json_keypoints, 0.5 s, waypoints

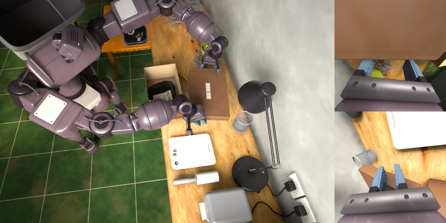R 909 212 121, 49 30 -82, -64 -51 -57, 23. L 744 530 125, -19 -9 -98, -79 -58 20, 70. Camera 1105 -271 1047, -34 39 -86, 79 61 -3
{"right": {"points": [850.8, 175.6, 219.0, 922.9, 222.9, 132.9, 895.4, 201.1, 108.5]}, "left": {"points": [766.5, 540.7, 242.2, 708.7, 503.8, 134.0, 779.6, 555.8, 115.6]}}

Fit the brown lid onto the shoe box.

{"right": {"points": [791.0, 154.0, 270.9, 863.9, 205.9, 188.2, 838.8, 183.1, 162.6]}, "left": {"points": [695.7, 505.1, 294.3, 643.6, 466.2, 183.9, 712.6, 521.5, 168.4]}}
